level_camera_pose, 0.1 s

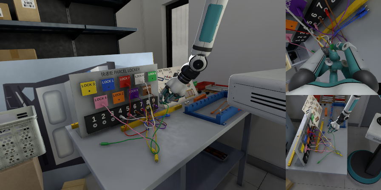R 92 241 716, -54 78 33, 42 59 -69, 25, tips 0 16 121, 11 -1 145, -15 -21 75, 12 -15 97, -13 -2 146. Base. Camera 386, -2 27 96, 100 7 0
R523560429446578533542559431025t500500500i500500500m500500500r500500500l500500500 B500500500

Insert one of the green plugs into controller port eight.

R523565438447577535539559429032t500512480i485502491m502503516r500498495l515501492
